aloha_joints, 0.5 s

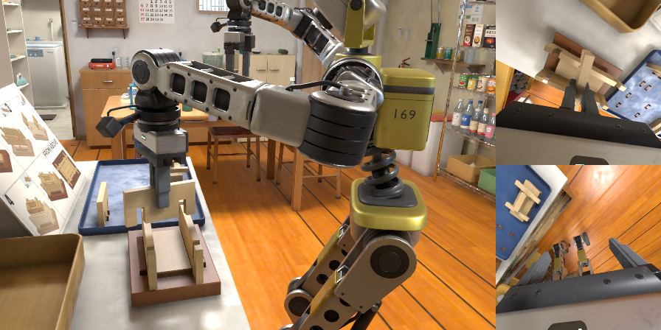R joints 128 51 -100 109 -61 101 -113, 374 -208 275, 0 0 -100, -14 -99 0, 110. L joints 120 90 -109 111 -87 99 -115, 344 438 142, 1 1 -100, 69 -72 0, 11. Torso joints 392. Camera 63 1058 423, 20 -93 -31, -98 -22 2
[2.094, 1.568, -1.911, 1.929, -1.515, 1.736, -2.012, 0.10, 2.241, 0.882, -1.754, 1.894, -1.059, 1.757, -1.976, 1.00, 0.392]

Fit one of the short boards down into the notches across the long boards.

[2.161, 1.743, -1.913, 1.926, -1.590, 1.826, -2.438, 0.00, 2.243, 0.880, -1.753, 1.892, -1.058, 1.760, -1.976, 1.00, 0.391]
